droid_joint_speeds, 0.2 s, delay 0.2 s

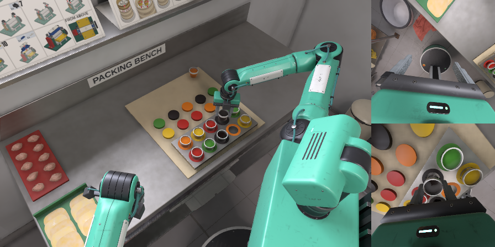R joints 53 100 -69 126 -94 74 -77, 359 -499 74, 0 1 -100, -97 -26 0, 48. L joints 101 40 -84 116 -76 98 -102, 482 134 261, 0 0 -100, 0 -100 0, 110. Torso joints 641. Base. Camera 261 348 1083, 19 -57 -80, -94 -35 3

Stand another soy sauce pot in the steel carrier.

[-0.05, -0.04, -0.05, -0.03, -0.06, -0.07, 0.01, 0.44, 0.00, 0.00, 0.00, 0.00, 0.00, 0.00, 0.00, 0.00, 0.000, 0.000, 0.000, 0.00]
